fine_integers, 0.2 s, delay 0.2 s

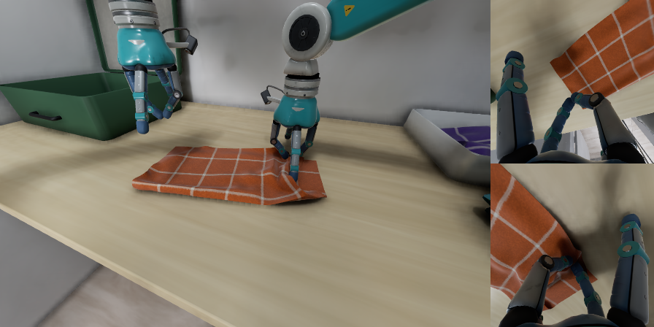R 503 -68 813, 0 0 -100, -7 -100 0, 0, tips 0 -8 122, 87 0 116, 0 6 122, -88 0 115. L 483 187 908, 0 0 -100, 15 -99 0, 0, tips 0 7 122, 86 0 116, 0 -4 122, -87 0 116. Base. Head 4 34. Camera 166 6 1014, 83 6 -56, 7 -100 0
50295,-6775,81315,-31388,1153,49,28,0,-772,12164,8716,0,11573,0,596,12241,-8789,0,11502,48296,18693,90768,31318,2338,4,0,0,671,12227,8646,0,11623,0,-370,12247,-8651,0,11615,0,0,0,714,5925

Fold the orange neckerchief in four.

50214,-7344,81247,-31387,1173,49,2548,0,-2036,12357,9616,0,10873,0,1932,12297,-9580,0,10871,48296,18678,90767,31319,2340,3,0,0,481,12050,8558,0,11605,0,52,12004,-8613,0,11587,0,1,0,714,5917
